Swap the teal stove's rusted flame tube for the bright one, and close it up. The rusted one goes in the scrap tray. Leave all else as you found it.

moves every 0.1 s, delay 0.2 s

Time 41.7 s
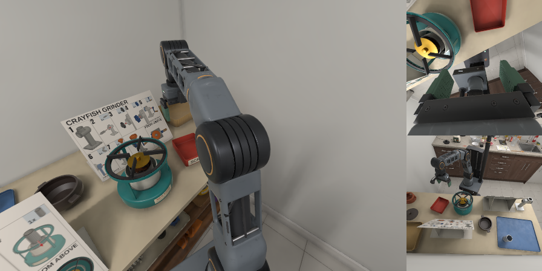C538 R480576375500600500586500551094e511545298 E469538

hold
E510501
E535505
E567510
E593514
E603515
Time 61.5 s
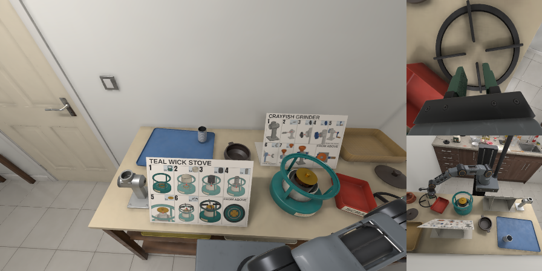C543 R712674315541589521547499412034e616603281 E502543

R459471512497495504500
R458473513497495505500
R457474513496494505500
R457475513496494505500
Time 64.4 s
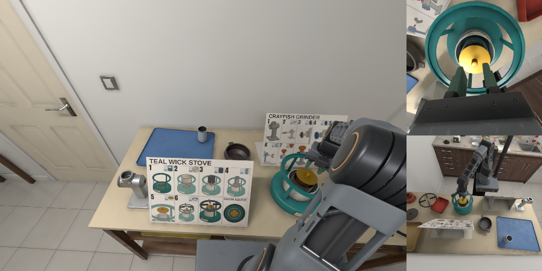C543 R612636344506600507578500438034e562546283 E502543

R500518500
R500513500
R500507500
hold
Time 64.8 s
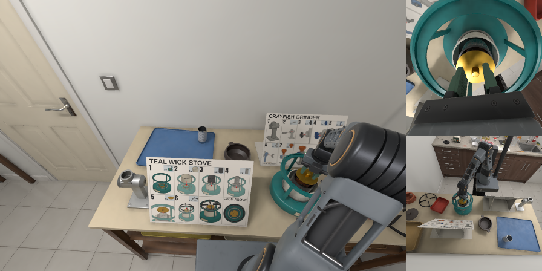C543 R612645344505600506578500437034e565549286 E502543

hold
hold
hold
hold
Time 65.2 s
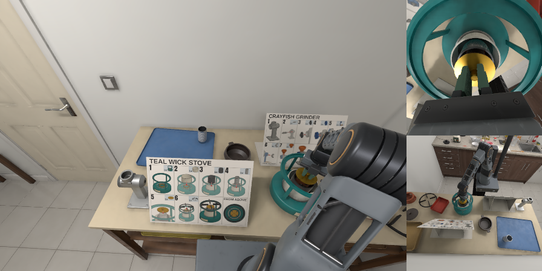C543 R612648344505600507578500437015e566549287 E502543

R500492500
R501483499
R504477495500501500500
R509475489500502500500
R518474481500503500500
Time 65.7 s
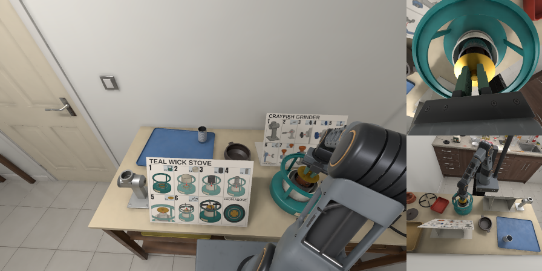C543 R612643344505600507578500437015e565548285 E502543

R525475474500504500500
R530476469500505500500
R531479467499505500500
R531485467499505500500
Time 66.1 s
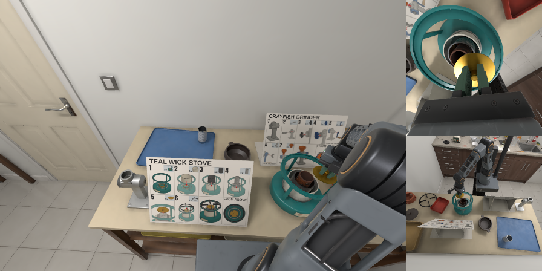C543 R621631335506600507574500433015e563545279 E502543

R531493468499505500500
R528508471500505500500
R523524475500505499500
R518537481499506499500
